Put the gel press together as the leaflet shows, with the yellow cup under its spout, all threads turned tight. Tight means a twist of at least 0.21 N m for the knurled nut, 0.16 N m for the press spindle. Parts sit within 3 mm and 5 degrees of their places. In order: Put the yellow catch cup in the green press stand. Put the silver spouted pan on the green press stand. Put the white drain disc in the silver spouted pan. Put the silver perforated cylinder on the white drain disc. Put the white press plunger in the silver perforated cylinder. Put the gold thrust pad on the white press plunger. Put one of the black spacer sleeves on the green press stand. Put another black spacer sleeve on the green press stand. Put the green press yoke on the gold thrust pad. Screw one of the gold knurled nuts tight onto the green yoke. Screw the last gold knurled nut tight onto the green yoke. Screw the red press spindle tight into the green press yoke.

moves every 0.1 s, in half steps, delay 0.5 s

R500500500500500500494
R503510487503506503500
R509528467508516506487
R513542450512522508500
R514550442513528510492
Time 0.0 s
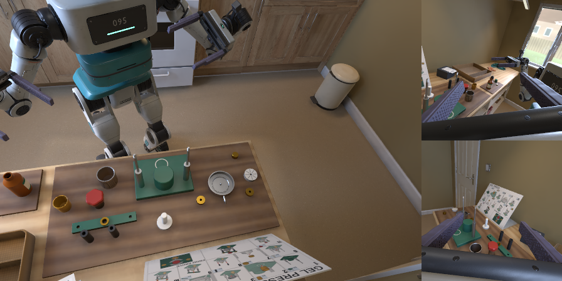C554 R403637353588520457456499410128e342692413 L494623422425508435438457566128e531678508

R514554439515530511500
R514554439515532511493
R512554440515532511500
R512556446515532511492
R508560454515532511500
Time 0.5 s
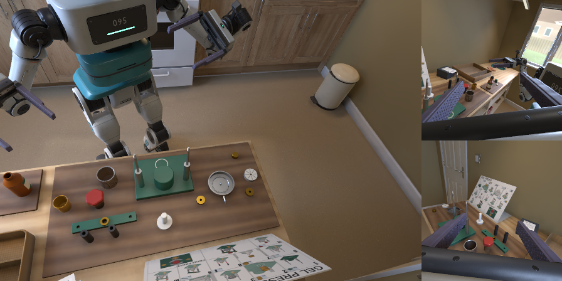C554 R405644345581527448446503416107e342692414 L494623422425508435438457566128e531678508

R506562461515530511493
R506564469516530510500
R505568478516532510492e526508484
R501570486515532511500e529512488
R499572493515530511493e529512494
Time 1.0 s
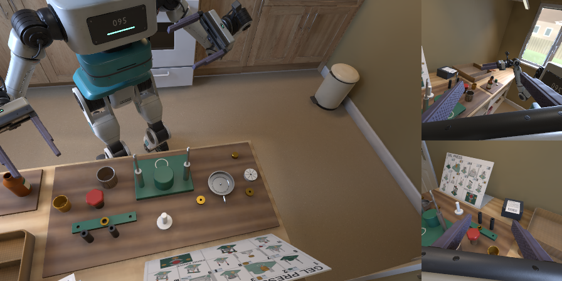C554 R409661328557545431421506439092e341690409 L494623422425508434438457566128e531678508

R498568501515528511500e501494486
R498560507513524510500e443446457
R498556510512522508496e411404428
R496554511511520507500e430402426
R496544511509516505500e465428443
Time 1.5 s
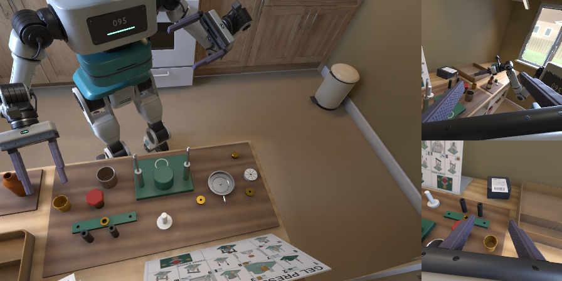C554 R410678323534558426408505462070e346692406 L494623422425508434438457566128e531678508

R496526508507508502500e487462469
Re495486491
R501502502502500499500
hold
R500502500
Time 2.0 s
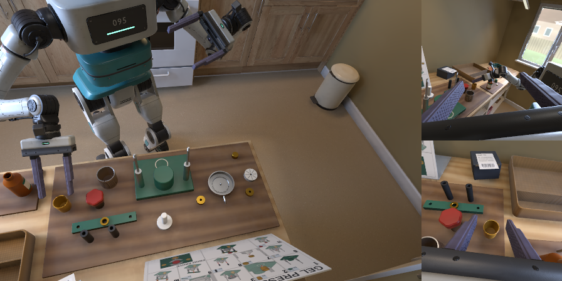C554 R409694325511568428401500484066e333673391 L494623422425508434438457566128e531678508

R500516494e491482492
R501532489e482460481
R501540486e480444473
R503540487e484440469
R501534489e491442468
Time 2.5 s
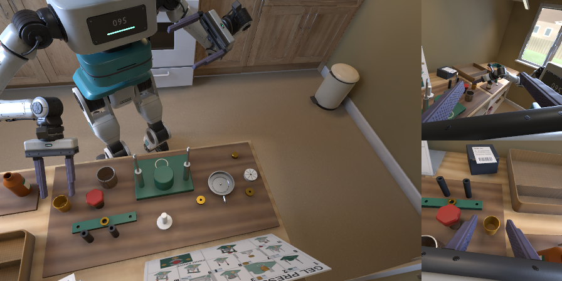C554 R409695325510569429401500486066e332672390 L494623422425508435438457566128e531678508

R501528492e497448471
R500518494e496466483
Re499486493
hold
R500498500500500500473
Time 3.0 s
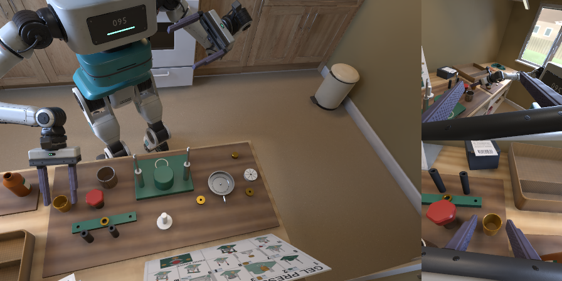C554 R409705322510569429401500486066e328659383 L494623422425508434438457566128e531678508

R500500500
hold
hold
hold
hold
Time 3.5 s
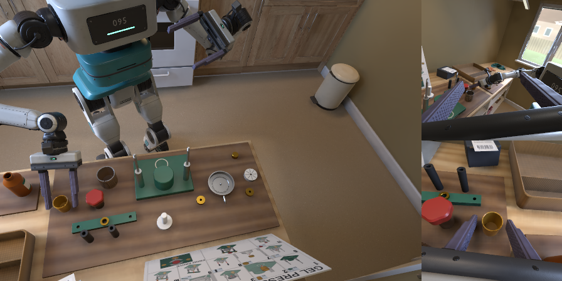C554 R409707321510569429401500486066e328654380 L494623422425508435438457566128e531678508

hold
R500500500500500500497
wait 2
R505472503500498500500
R515444508500496500500
R534426519500488500500
R554422530500480500500
R574434542500474500500
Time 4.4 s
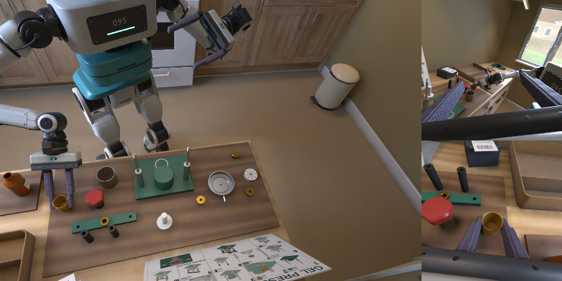C554 R409708321510569429401500486042e328654380 L494623422425508435438457566128e531678508

R589456550500470500500
R597478554500470500500
R600494557500474500500
R600508557500476500500
R600516557500478500500
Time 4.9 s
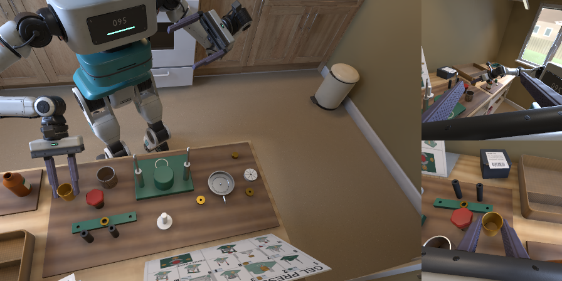C554 R418691326518569430403500475042e330653378 L494623422425508435438457566128e531678508

R597520557500476500500
R597522557500476500500
R599522558500474497500
R599520558500474497500e567514499
R592522556502476499500e566496492
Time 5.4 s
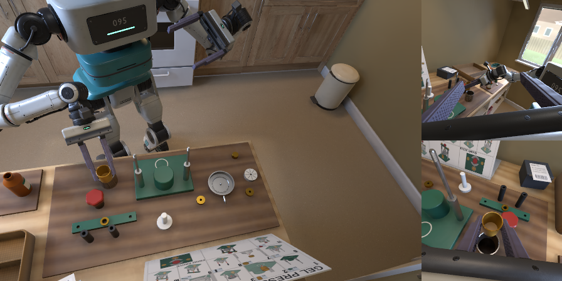C554 R445688341535570437413500451042e350667373 L494623422425508435438457566128e531678508

R585524551500480500500e558488488
R561530538502484499500e535484489
R535530523502488499500e513484487
R513520510e501488492
hold
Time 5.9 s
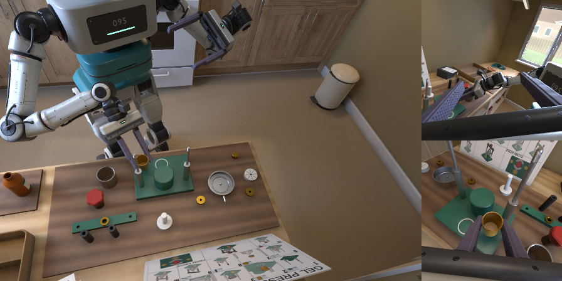C554 R472694357548569446426500433042e371675372 L494623422425508435438457566128e531678508

hold
hold
R502502499
R502506499e500496497
R501510502e499492493
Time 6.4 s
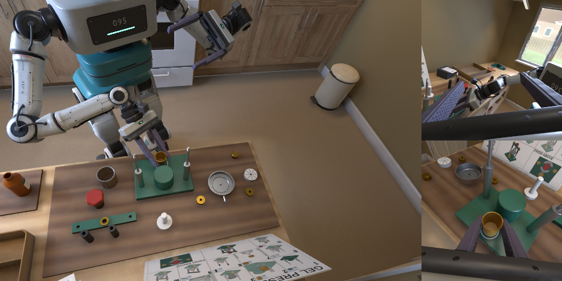C554 R483700364554569452433500426042e380672369 L494623422425508435438457566128e531678508

R500510500e499490493
hold
hold
hold
R500500500500500500514
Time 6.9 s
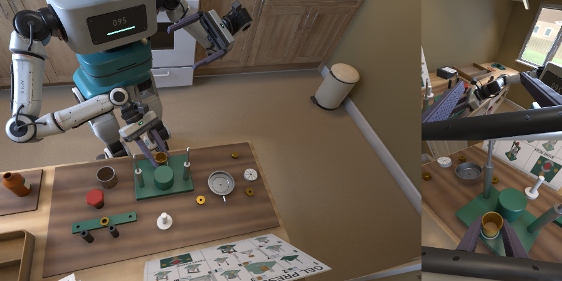C554 R484701364554569452433500425042e379671369 L494623422425508435438457566128e531678508

hold
hold
hold
R495488504
R491466511
R486442517500496500500
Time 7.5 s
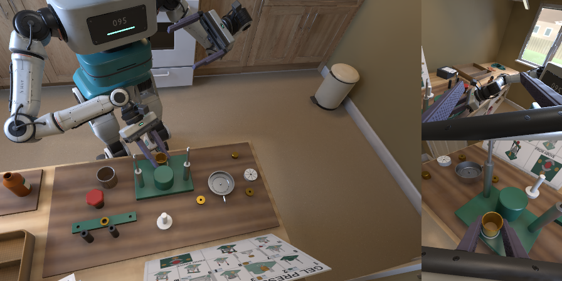C554 R484702364554569452433500425046e379670368 L494623422425508435438457566128e531678508

R484424524500488500500
R485412528500478500500
R487406534499472498500
R488406536499470498503
R488404536499470498500
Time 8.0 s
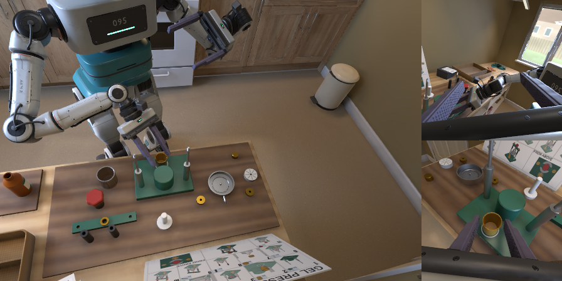C554 R482697366554569452434500425056e379669368 L494623422425508435438457566128e531678508

R490404537499470498500e496444477
R487404537500470500500
R488406536500470500500
R488412536500470497500
R490426529500476497500
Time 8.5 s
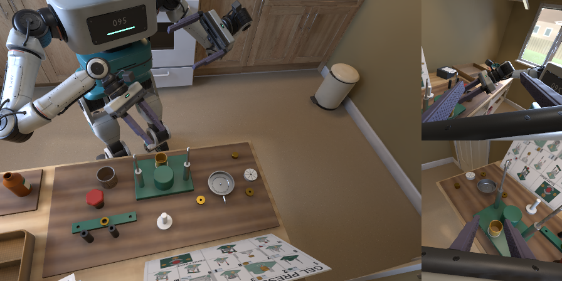C554 R478673374564568465452500412056e377660362 L494623422425508435438457566128e531678508

R491446521500482500500
R496468514500488500500
hold
hold
hold
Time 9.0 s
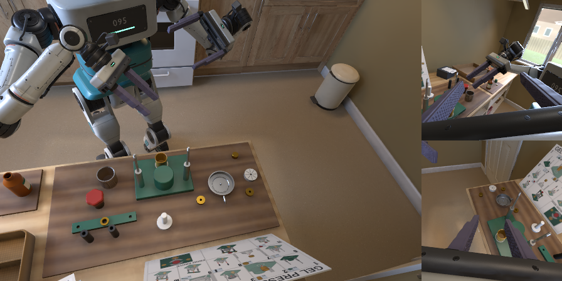C554 R475647384573567484478500402059e377645357 L494623422425508435438457566128e531678508

hold
R500498500
R500490500e500488500 L500490500e500490500
R500474500e500472500 L500474500e500474500
R500460500e502460499 L500458500e502460499
R500454500e503456500 L500454500e503456497
R500456500e503458500 L500456500e502458499
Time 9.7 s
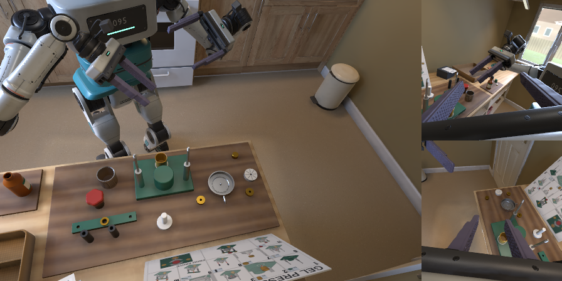C554 R474641387574567489485500401059e378642356 L494623422425508435438457566128e531678508

R500466500e498464501 L500466500e495464504
R500484500e496480501 L500484500e495480504
hold
hold
L500498500
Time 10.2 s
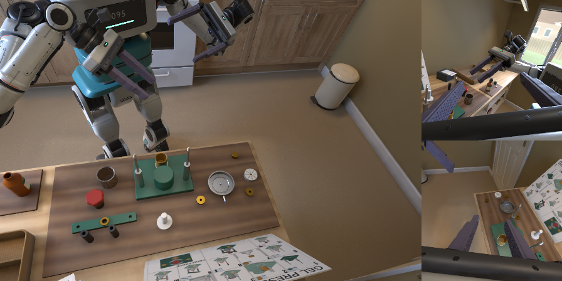C554 R474633387574567489485500401059e378634356 L494615422425508435438457566128e532671508

hold
hold
B507500494
B520500483
B536499470
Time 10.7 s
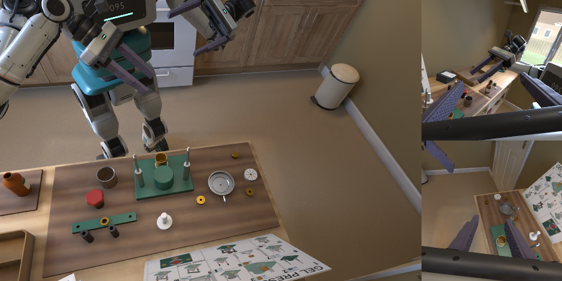C554 R474629387573567489485500401059e378629356 L494610422425508435438457566128e531666508

R502504493 B548498461
R500502494 L500502494 B554498456
B554498456
B547498461
B535499470
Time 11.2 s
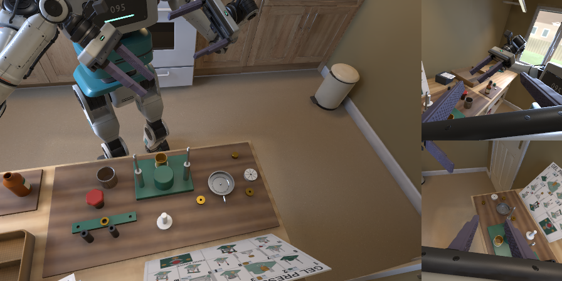C554 R474629381573567486482500402059e377629354 L495610416423508437440458568128e534666503

B518500483
hold
hold
R500498503 L500498503
hold
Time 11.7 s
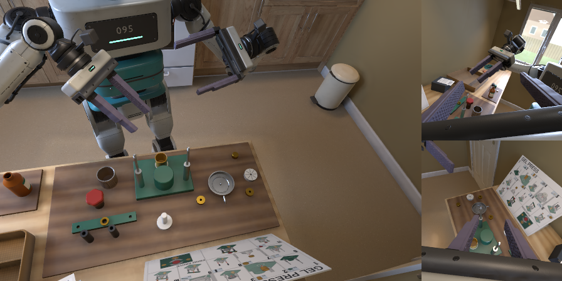C554 R474629350570567475467500406059e373629340 L500610381414508450452457576128e551666462

hold
hold
hold
hold
R487512482500506500500 L511522483498490486500
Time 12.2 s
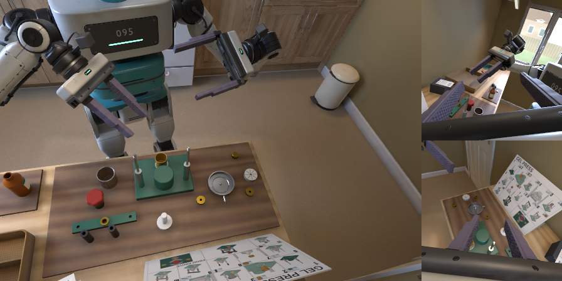C554 R473629348570567474465500406059e372629338 L499610379413508451453457577128e554666455

R472524461499512498500 L523544462498476470500
R458534441497518497500 L532560447498468457500
R449542430499522498500 L538572439499462449500
R446546423499524498500 L545580436504456449500
R444546421497524497500 L550582435512452456497e520470499
R443548423497524497500 L551580436520450462500e515472472
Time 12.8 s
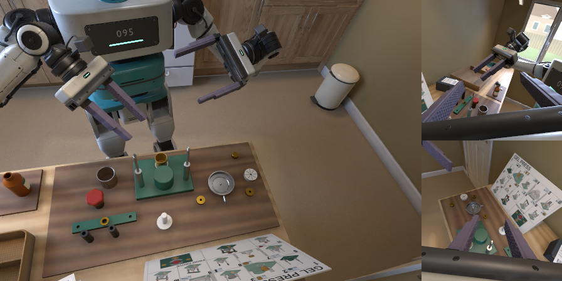C554 R471631345569567472462500407059e371630338 L501613376417514447446462575128e554665455

R444546421497524497500 L551578439526448468496e509474448
R448544426497524497500 L549578446532446479500e499478428
R452540433499522498500 L546578456537446488500e488484414
R462532448499516498500 L544580466540444495500
R473522465499510498500 L539582475540444501500
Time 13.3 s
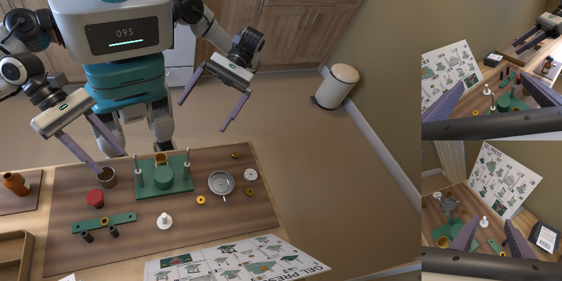C554 R457642325563564457444499417059e351635347 L513634359456547423411490545128e561658459

R486510483500506500500 L534584485539446506500e483478436
R496502495 L530584493539446509497e497460450
L531586500537446513500e502458462
L525590505537446519500e500464469
R500500500 L522592513534446521500e499474477
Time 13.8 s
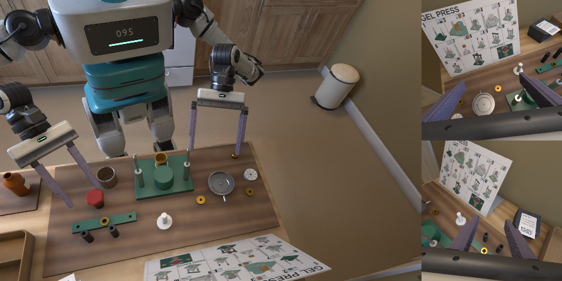C554 R444653307555562445429500429059e336635358 L526658346505577437401497489124e557652436

L520590517531446524500e489496481
L517586517529446525500e480516483
L513582515526450525500
L509564511518462521500
L506544508513474515500
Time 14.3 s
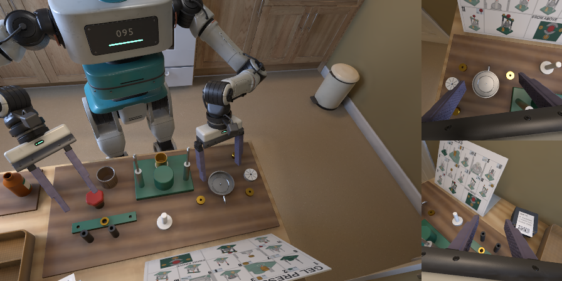C554 R443654306554563444429500430059e337635358 L533679346516594471417497445121e557644427

L503522503506486508500
hold
L500500500
hold
L500504500
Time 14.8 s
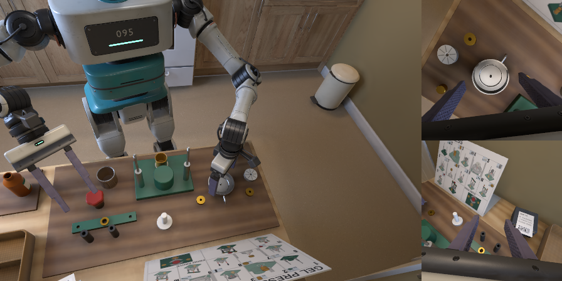C554 R443654306554563444429500430059e337635358 L537700350502600498449499414121e553647423

L500522500
L500540500
L502544499
L502538499
L500522500
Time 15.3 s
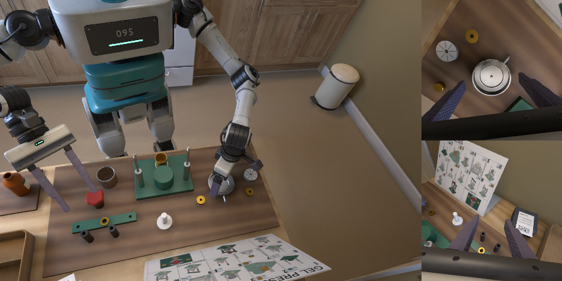C554 R443654306554563444429500430059e337635358 L537702350500600500452500412121e552648422

hold
L500500500
L500500500500500500470
hold
hold
